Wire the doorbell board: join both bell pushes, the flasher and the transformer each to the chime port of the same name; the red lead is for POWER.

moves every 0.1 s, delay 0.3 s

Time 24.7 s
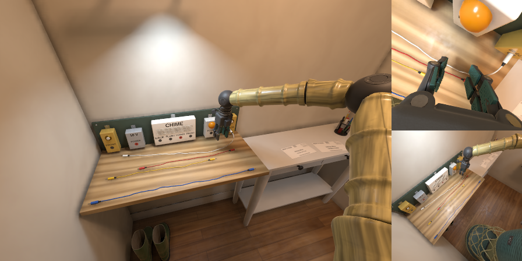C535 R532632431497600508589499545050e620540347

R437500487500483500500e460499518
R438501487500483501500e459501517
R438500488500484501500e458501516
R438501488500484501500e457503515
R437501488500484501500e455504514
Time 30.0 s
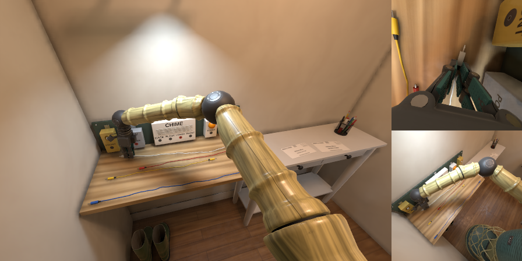C535 R405648407491600500498499600011e519559368

R532485497499530499500e526473497
R535491503500530500500e527477497
R537497507500530500500e526483498
R537499509499530499500e524484497
R536500509499530499500e522484496
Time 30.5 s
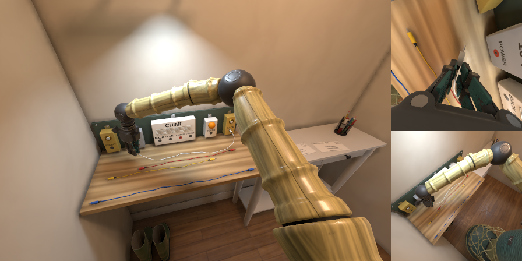C535 R418636401492600505546500589011e531542367

R536500509500530499500e521484495
R537501510500529499500e520486496
R535503513500527500500e519490497
R527508516500520500500e512497499
R518513518500512499500e505506502
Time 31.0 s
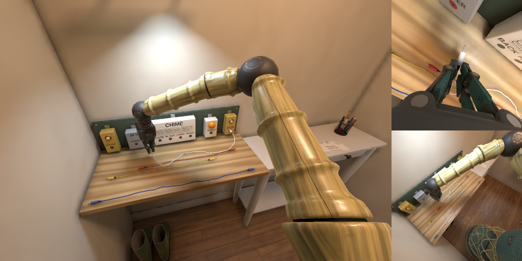C535 R438635406496600508587500549011e545532365

R507513515
R501510511
R499505507501501500500
R499503504
hold
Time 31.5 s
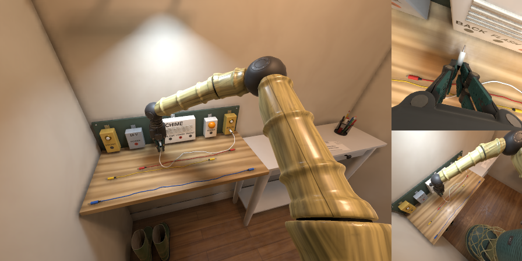C535 R449641414498600508597500525011e550532365

R499501501
hold
hold
hold
hold
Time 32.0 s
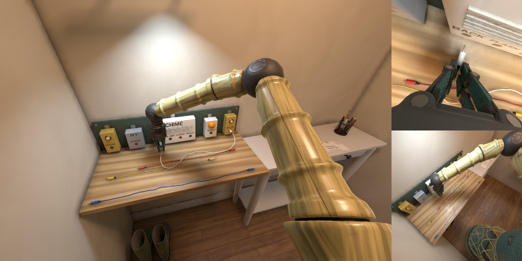C535 R449642416498600509597499524011e549534366

R498500504
R496501508
R496501509
R497501507
R498499507
R498499507
R498500508e499506502
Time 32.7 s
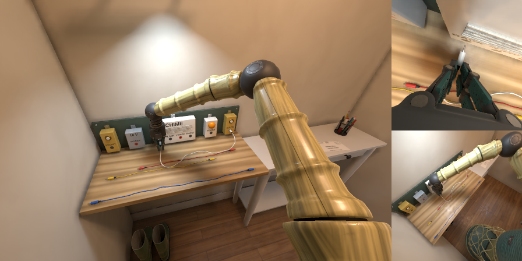C535 R447643419498600509597499524011e547535366

R498500509501500500500
R498500510
R498500510502500501500
R498500510
hold
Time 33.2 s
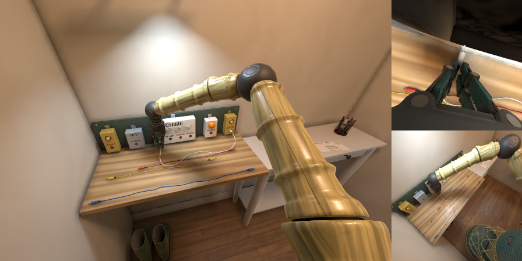C535 R446643423498600509597499524011e546537367

R499500508
hold
hold
hold
R500500503501500500500
